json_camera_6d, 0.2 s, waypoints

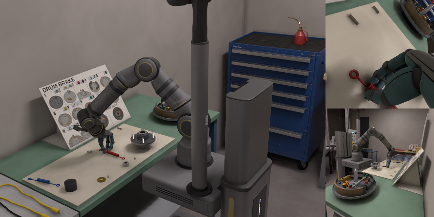R -240 176 1703, 3 93 38, 58 -32 75, 7, tips 13 25 105, 20 45 105, 5 45 105. Base. Camera 1689, -3 -92 -38
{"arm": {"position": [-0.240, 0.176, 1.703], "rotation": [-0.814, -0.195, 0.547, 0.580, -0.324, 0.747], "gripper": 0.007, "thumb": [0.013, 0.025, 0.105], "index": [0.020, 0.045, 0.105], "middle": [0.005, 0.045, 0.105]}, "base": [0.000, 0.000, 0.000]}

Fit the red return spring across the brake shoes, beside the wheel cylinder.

{"arm": {"position": [-0.242, 0.164, 1.704], "rotation": [-0.813, -0.198, 0.547, 0.581, -0.330, 0.744], "gripper": 0.001, "thumb": [0.015, 0.045, 0.098], "index": [0.018, 0.039, 0.103], "middle": [0.005, 0.038, 0.102]}, "base": [0.000, -0.001, 0.000]}
